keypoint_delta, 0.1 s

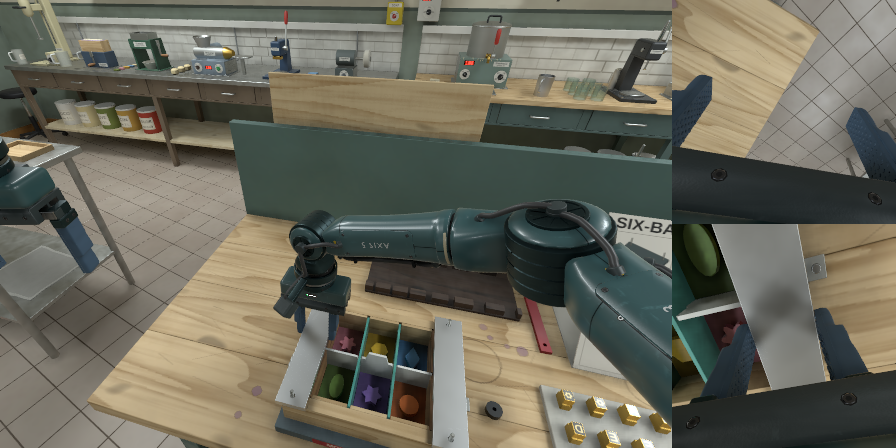R -35 510 375, -2 100 -6, -96 0 26, 49. L -371 278 304, 0 100 1, -100 0 0, 110. Base. Head 0 36. Camera 594, 0 59 81, 100 0 0

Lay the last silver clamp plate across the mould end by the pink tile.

R500500500490501503510501497 L500500500
